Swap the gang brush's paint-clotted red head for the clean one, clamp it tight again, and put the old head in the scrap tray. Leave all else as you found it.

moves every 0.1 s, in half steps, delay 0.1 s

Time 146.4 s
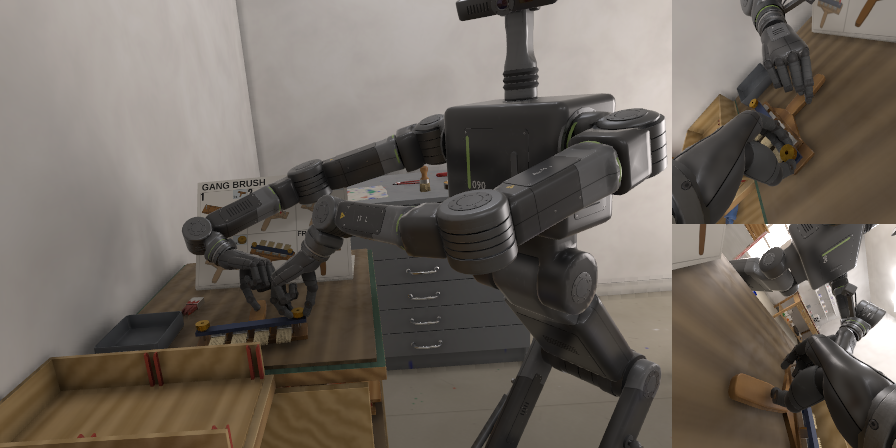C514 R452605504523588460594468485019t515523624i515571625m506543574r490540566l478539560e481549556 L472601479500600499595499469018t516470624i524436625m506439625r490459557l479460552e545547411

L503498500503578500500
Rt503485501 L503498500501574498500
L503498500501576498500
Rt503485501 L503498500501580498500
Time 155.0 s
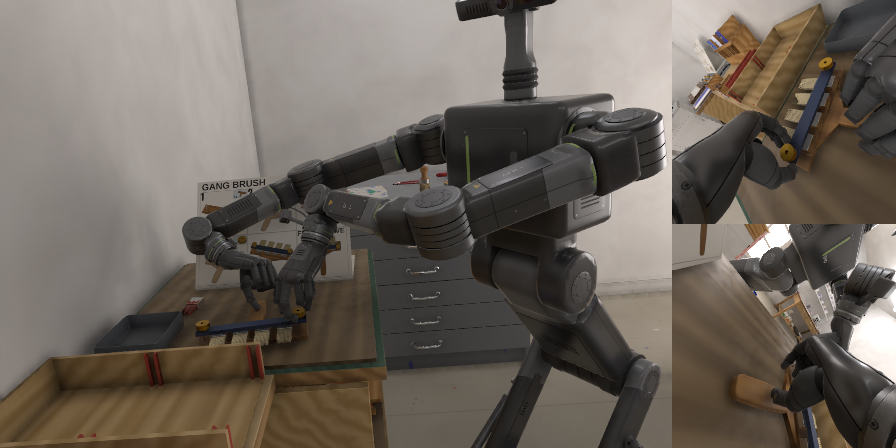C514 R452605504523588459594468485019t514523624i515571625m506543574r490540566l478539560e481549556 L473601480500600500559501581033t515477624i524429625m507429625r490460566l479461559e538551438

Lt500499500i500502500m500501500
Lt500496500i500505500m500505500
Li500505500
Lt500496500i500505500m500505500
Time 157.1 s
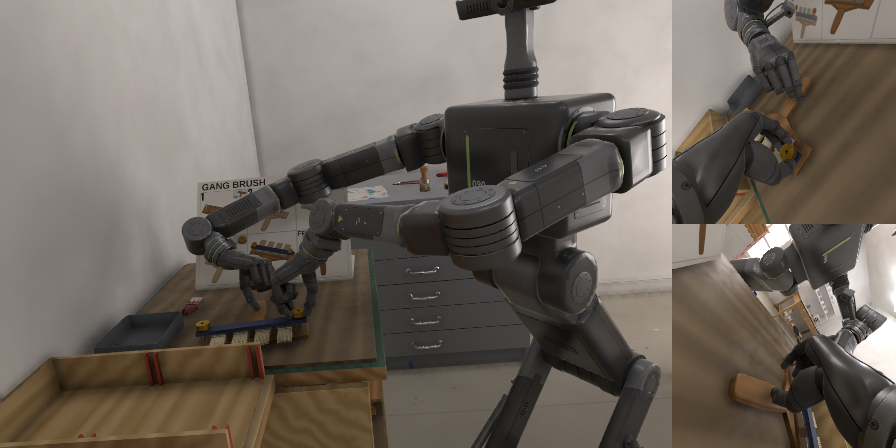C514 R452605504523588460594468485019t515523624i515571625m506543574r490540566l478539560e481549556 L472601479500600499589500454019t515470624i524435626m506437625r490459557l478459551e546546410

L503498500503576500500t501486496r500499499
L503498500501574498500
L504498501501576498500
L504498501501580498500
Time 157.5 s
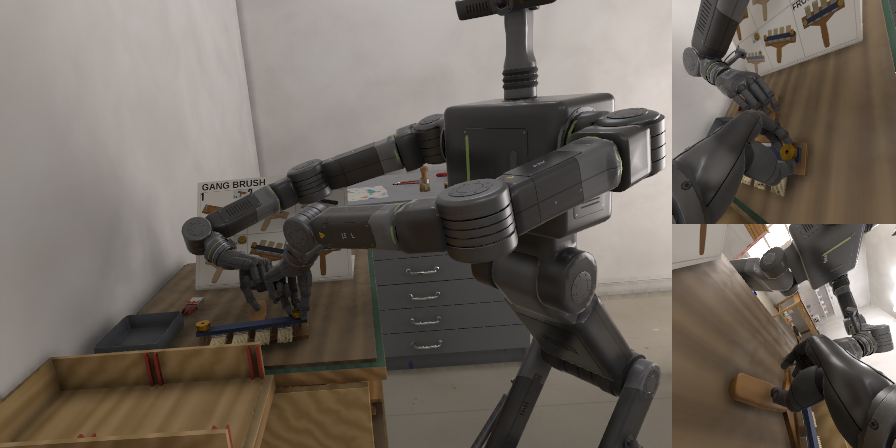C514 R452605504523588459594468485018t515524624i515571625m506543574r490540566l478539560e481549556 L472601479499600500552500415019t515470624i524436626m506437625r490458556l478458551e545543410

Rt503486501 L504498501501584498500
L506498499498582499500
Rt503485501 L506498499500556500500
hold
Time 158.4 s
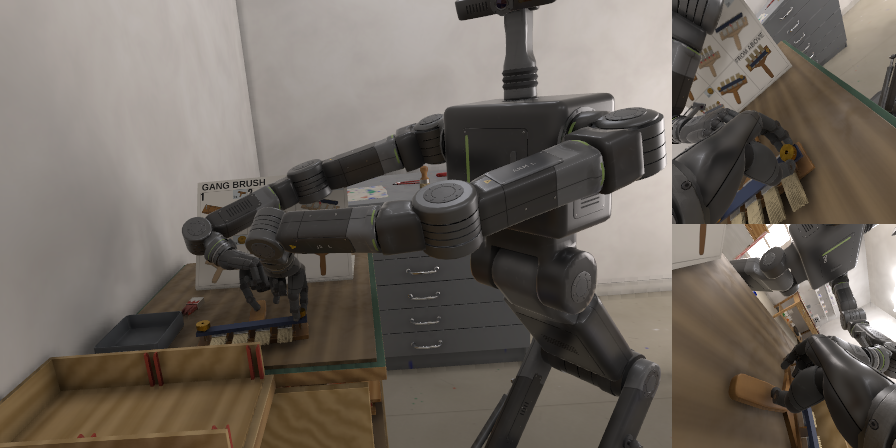C514 R452605504524588460594468485019t514523624i515571625m506543574r490540566l478539560e481549556 L472601480499600501494501400019t514470624i524436626m506437625r490458556l478458551e539547428

L504498498498460499500t500501500i500499500m500499500r500501500e516500450
L504500498500428497500t500501500i500498500m500498500r500501500
Rt504485501 L505500496501414498500t500501500i500498500m500498500
L504498498500418500500t500503500i500497500m500498500r500499500e522476437
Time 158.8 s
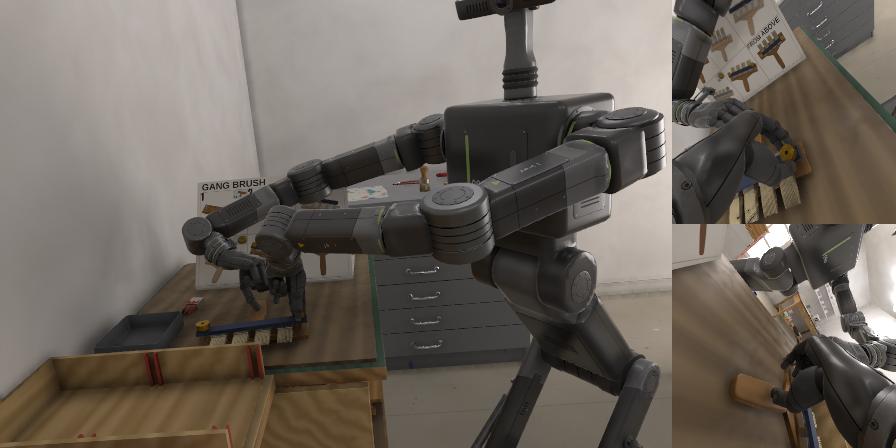C514 R452605504524588460594468485019t514523624i515571625m506543574r490540566l478539560e481549556 L472601479499600500520500402022t514472624i524434626m506435625r490459556l478458551e542547419

L503498500500422500500t501505500i499495499m500495499r500501502l500501503
Rt503486502 L502500501500426500500m501495499r500501506e509472474
L502500501503428500500m501497500r500501504l501502506e509510487
L502498501503422500500i500499500r500500503l500501503e509546501
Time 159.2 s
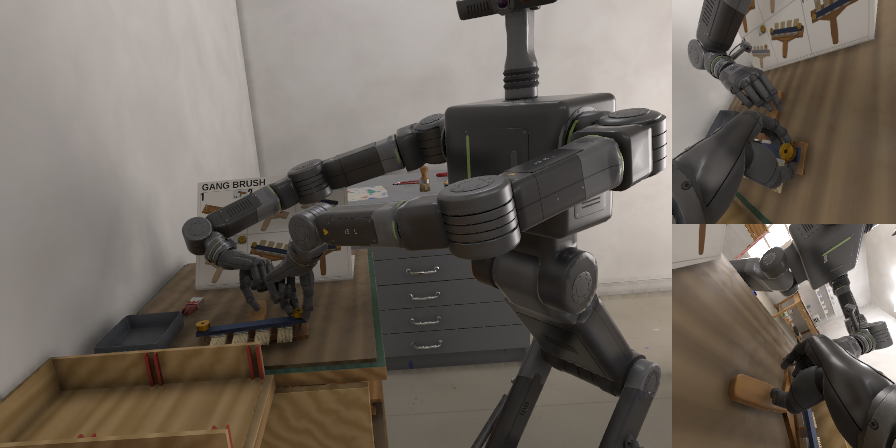C514 R452605504523588460594468485019t515523624i515571625m506543574r490540566l478539560e481549556 L473601479500600499569500428032t515476624i524429625m506430625r490460559l478459553e545542409

L501498498500410500500i500501500r500500502l500500503e503556520
L498498499499400502500i500501500r500500502l500500502
L497498500499396502500r500500502
L498498499500396500500r500500502
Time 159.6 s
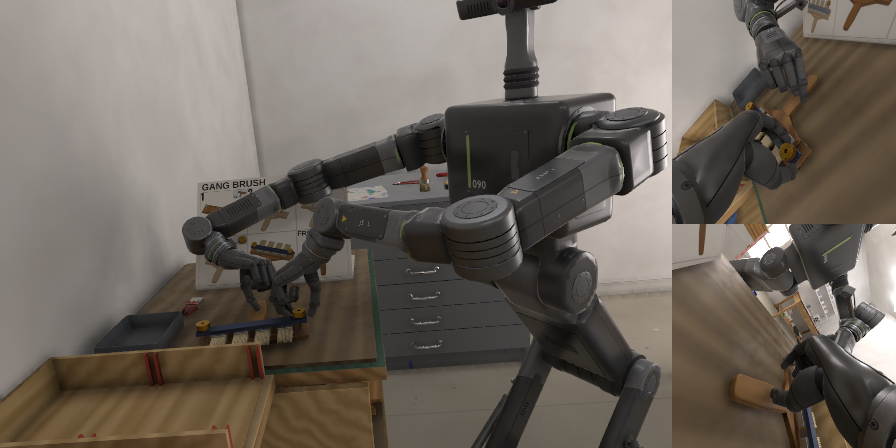C514 R452605504523588460594468485019t515523624i515571625m506543574r490540566l478539560e481549556 L473601479500600500598500480033t515477624i524429625m507429625r490460563l478460557e546550412

L501498498500396500500r500500502l501500501e471510582
L501500498498396499500r500500502
L501500498498396499500e473498604
L503498500498412499500l500501501e476480589
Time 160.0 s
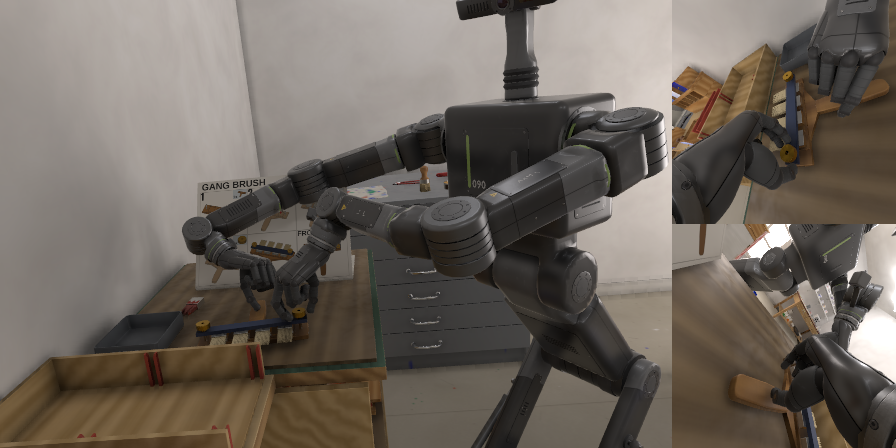C514 R452605504523588460594468485019t514523624i515571625m506543574r490540566l478539560e481549556 L472601479499600500586500551033t515477624i524429625m507429625r490460565l479460559e541553427

L503498500498448499500
Rt503485501
hold
hold
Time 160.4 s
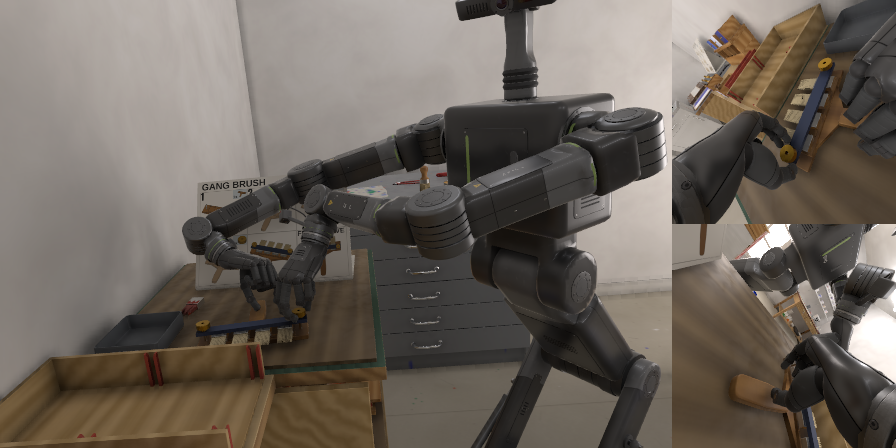C514 R452605504523588459594468485019t514523624i515571625m506543574r490540566l478539560e481549556 L473601480500600500559501581033t515477624i524429625m507429625r490460566l479461560e538551439

Lt500499500i500501500m500501500
Lt500496500i500504500m500505500
Li500504500
Rt503485500 Lt500496500i500505500m500505500
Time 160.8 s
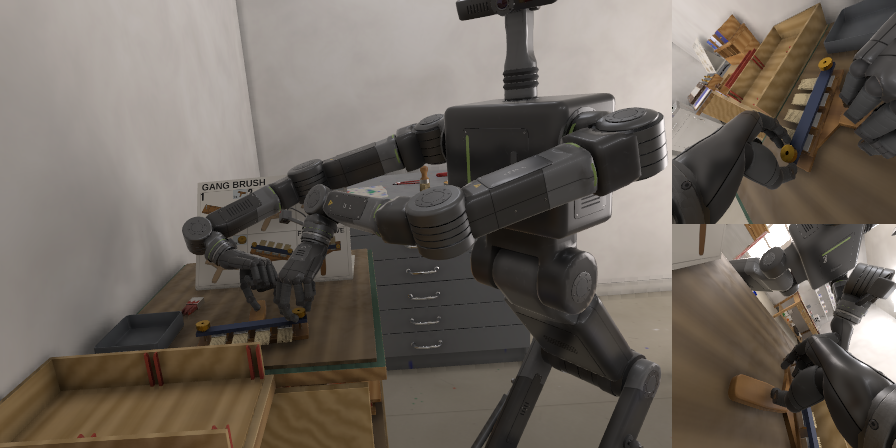C514 R452605504523588460594468485019t514523624i515571625m506543574r490540566l478539560e481549556 L473601479500600500559500581030t515476624i524431625m507431625r490460566l479461560e538551439

Lt500497500i500505500m500505500
Lt500497500i500505500m500505500
Rt503486501 Lt500502500i500499500m500505500
Lt500499500i500502500m500501500
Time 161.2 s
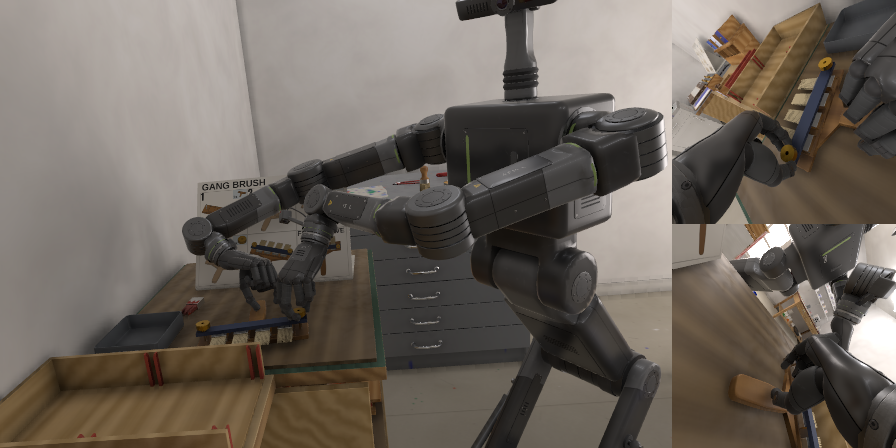C514 R452605504524588460594468485020t514522623i515571625m506543574r490540566l478539560e481549556 L473601479500600499559500581021t515473624i524436626m507437625r490460566l479461560e538551439

Lt501492498i499505498m500502498r500500499l500500499
Rt503487502 Lt501487497i499507498m499505497r500500497l501500497
L503498500500502500500
L501498498500532500500i499507498r500500497l501499497
Rt504487502 L500498497500572500500r500500497l501500497e509492428
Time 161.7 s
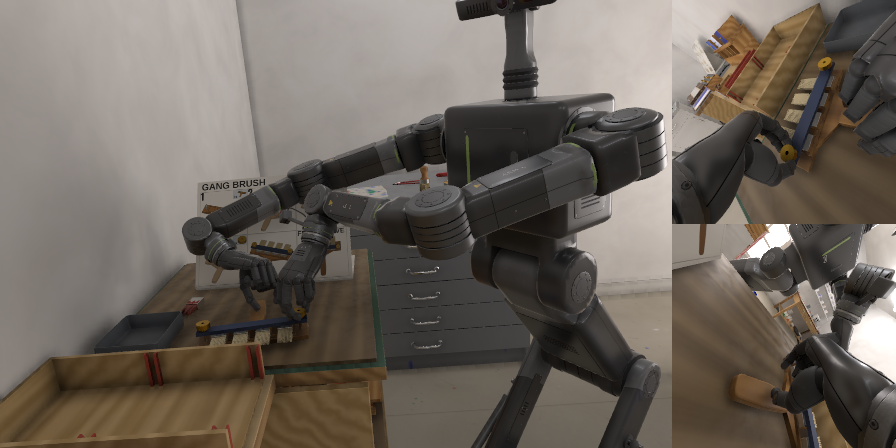C514 R452605504524588459594468485019t514523624i515571625m506543574r490540566l478539560e481549556 L473601480500600499561500579019t515471624i524436625m506439624r490460563l479461557e538551438

L501498498500598500500t501489497i499508498r500500497l500500498
L501498498500602500500t501488497m500505499r500500497l500500498
L503498500501602498500t500486496i499509497m500505498r500500497l500500498e526488418
L503498500501604498500t500485496i498510497m500506498l500499498
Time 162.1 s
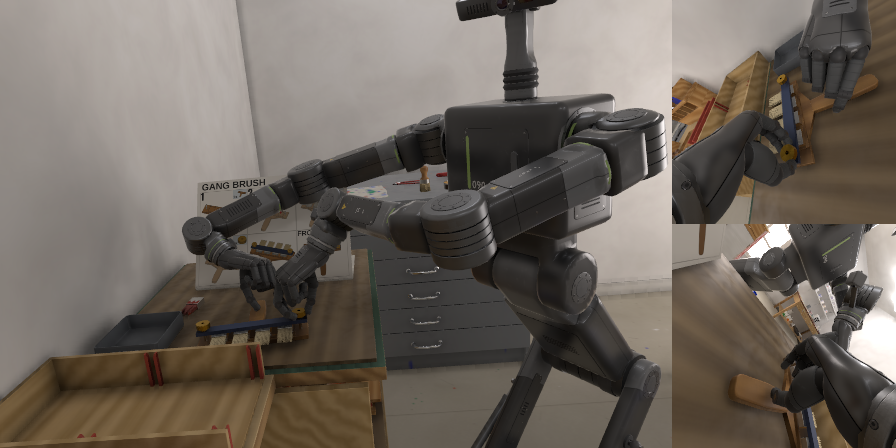C514 R452605504523588460594468485019t515523624i515571625m506543574r490540566l478539560e481549556 L472601479500600499597500525018t516471624i524436625m506439625r491460559l479461554e541550422

L503498500503604500500r499499498l500499498
L503500500503604500500i498511497e514466456
L503498500502594501500e501444474
Rt503486501 L503498500502580501500t499487496m501507497r500499499l500499499
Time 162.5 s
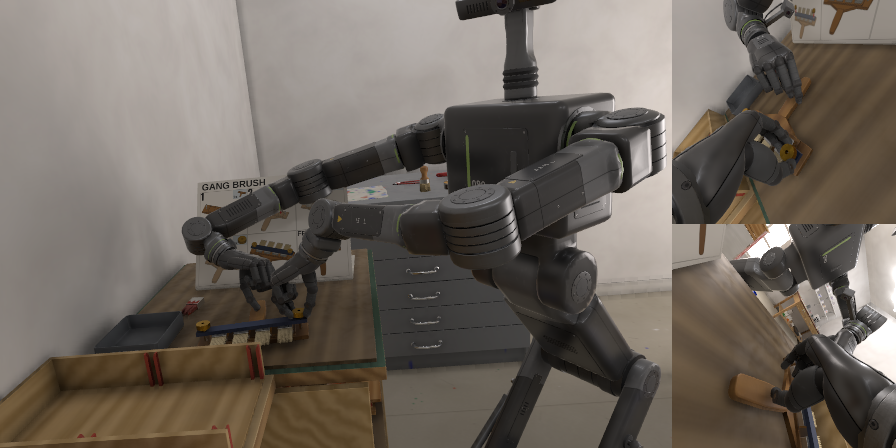C514 R452605504523588460594468485019t515523624i515571625m506543574r490540566l478539560e481549556 L472601479500600499589500454018t516470624i524435626m505438625r490459557l479460552e546545410

L503498500503574500500
L503498500501574498500
Rt503485501 L503498500501574498500r500498499
L503498500501578498500
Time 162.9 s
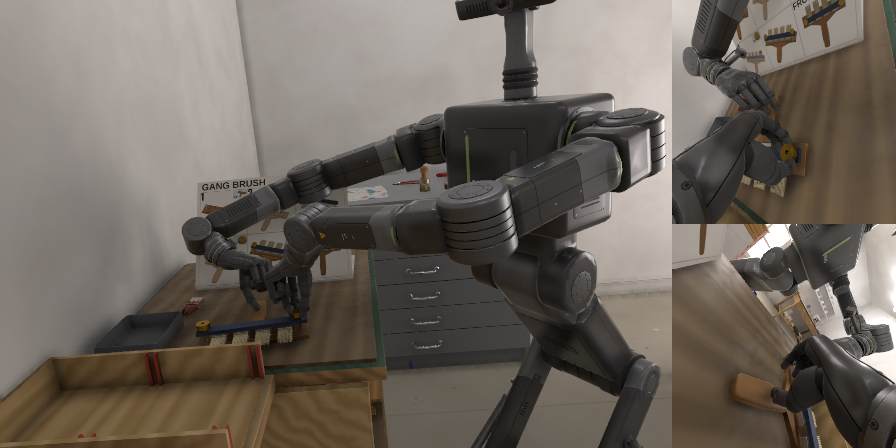C514 R452605504523588460594468485018t514524624i515571625m506543574r490540566l478539560e481549556 L472601479499600499553500415018t515470624i524435626m507438625r490458556l478459551e545544410

L504498498501584498500
L504498498500584500500
L506498499500560500500
hold
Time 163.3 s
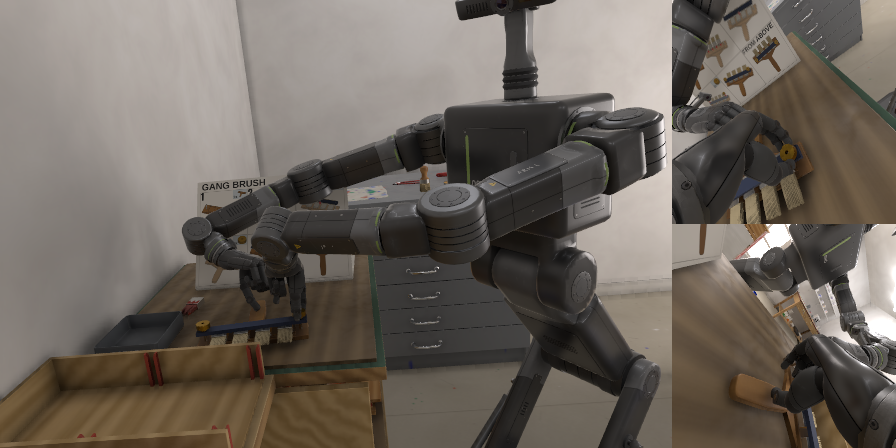C514 R452605504524588459594468485019t514523624i515571625m506543574r490540566l478539560e481549556 L472601480499600500499500400018t514470624i524436626m507438625r490457556l478459551e540548424

hold
Lt503486496
Rt504485501 L504498498500500497500
hold
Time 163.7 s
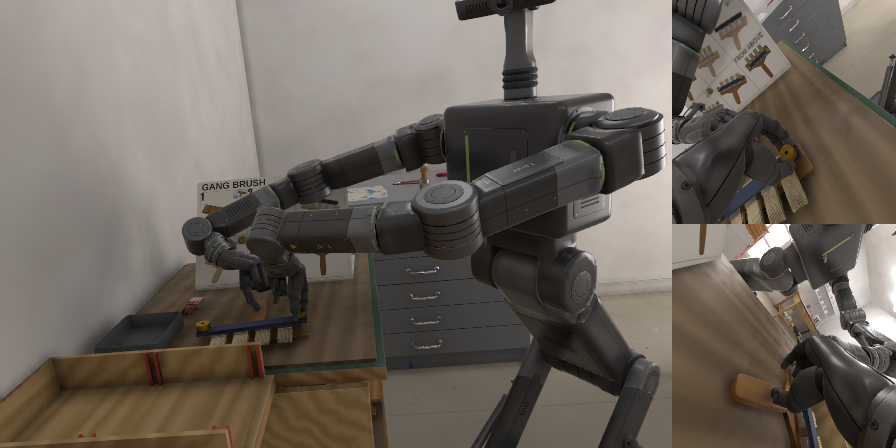C514 R452605504524588460594468485019t514523624i515571625m506543574r490540566l478539560e481549556 L472601480499600501494500400018t513470624i524436626m507438625r490457556l478459551e539547428

hold
Rt504485502
Lt502492498i499506498m500505498
L506498499500496500500t500499500i500501500m500501500
L506498499500478500500t500501500i500499500m500499500e507498466
L504500498498446499500t500501500i500498500m500498500
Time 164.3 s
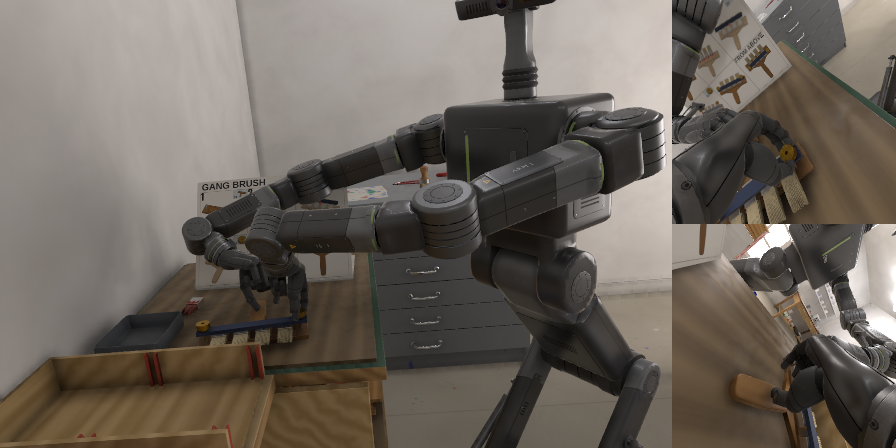C514 R452605504524588459594468485019t514523624i515571625m506543574r490540566l478539560e481549556 L472601480499600501494501400019t513471624i524436626m507437625r490457556l478459551e539547428

L504500498500420497500t501502500i500498500m500498500
L506498499501416498500t501503500i500497500m500498500
Rt504485501 L504498501502418501500t501505500i500495500m500494499r500501502l500501502e517468446
L502498501502424501500m500494499r500502506l501502505
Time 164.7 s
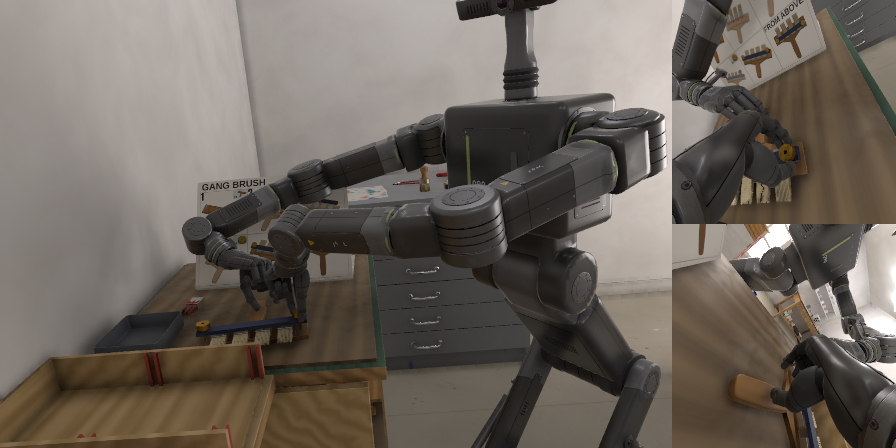C514 R452605504523588460594468485019t515523624i515571625m506543574r490540566l478539560e481549556 L473601479500600499540499408025t513473624i524433626m507433626r490457556l478459551e544546414

L502500501503426500500t501502500r500501505l500501504e508484479
L502500501503426500500m500499500r500501503e510528493
L502500501500418500500m500501500r500502504l500500502e507560510
L500498500500406500500
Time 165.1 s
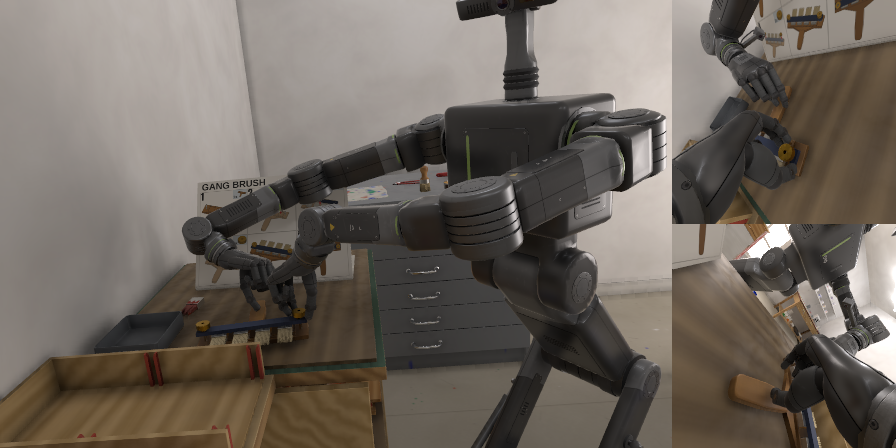C514 R452605504523588459594468485019t515523624i515571625m506543574r490540566l478539560e481549556 L473601480500600500581500441033t514477624i524429626m507428625r490459561l478460555e546544408

L498498499500398500500
L498496499499394502500r500500502l500500502
L500498500497396500500
L500498500498398499500r500499501
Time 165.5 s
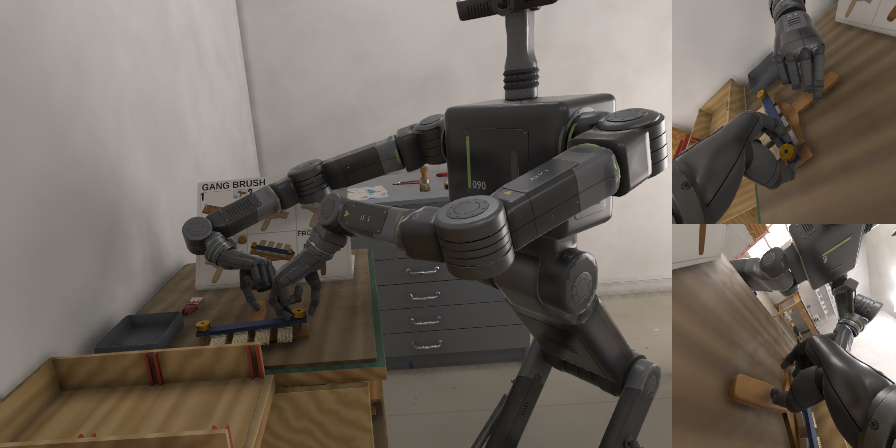C514 R452605504523588459594468485019t515523624i515571625m506543574r490540566l478539560e481549556 L473601479500600500600500506033t514477624i524429626m507429625r490461565l478460557e544551416

L500498500500396500500l501501501
Rt503486501 L501500498498398499500e475490600
L503500500498426499500e481476575
L503498500498464499500
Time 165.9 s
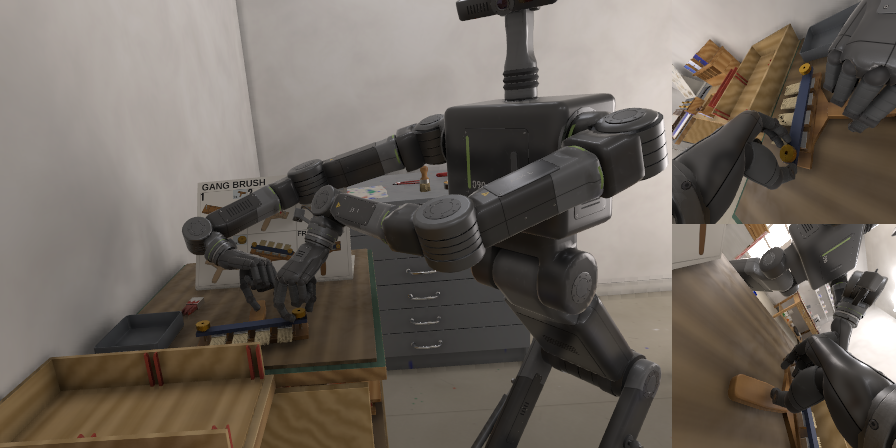C514 R452605504523588459594468485019t514523624i515571625m506543574r490540566l478539560e481549556 L473601480500600500571500571033t514477624i524429626m507429625r490460566l479461559e539553434

hold
Rt504486501
hold
Lt501497501i499505500m500503501
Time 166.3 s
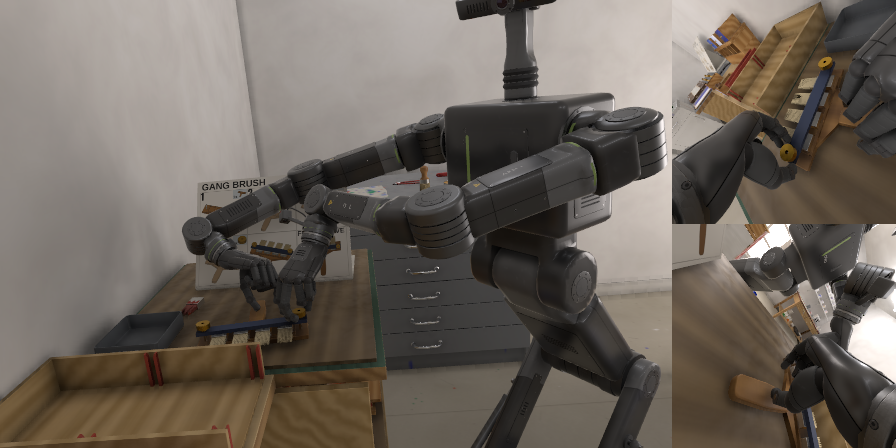C514 R452605504523588460594468485019t514523624i515571625m506543574r490540566l478539560e481549556 L473601480500600500558500581033t514477624i524429626m507429625r490460566l479461559e538551439

Lt501496501i499506500m500504501
Lt500496500i500506500m500505500
L501498498t500494500i500507500m500506500
Lt500494500i500502500m500506500
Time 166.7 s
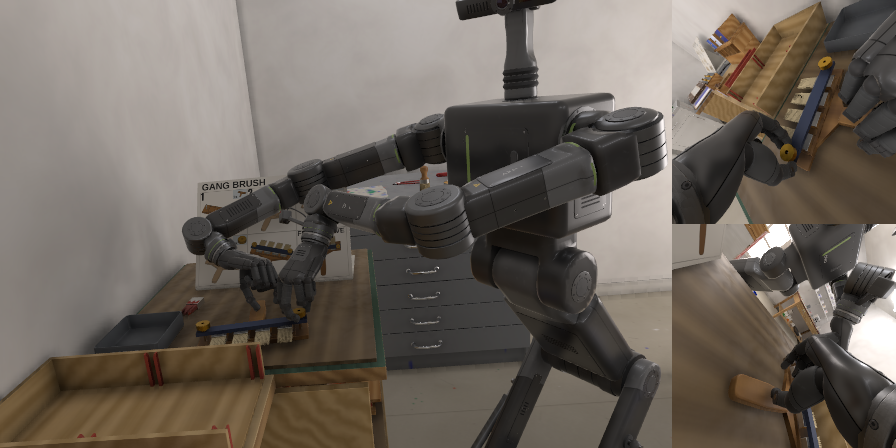C514 R452605504523588459594468485019t514523624i515571625m506543574r490540566l478539560e481549556 L473601480500600500559500581025t515473625i524434626m507433626r490460566l479461559e538551439

Lt500498500m500506500
Lt500498499i500503499m500501499
Lt501491497i499508498m499504498r500500499
Lt501486496i499510497m499506497r500500497l500500498
Lt501486496l501500497
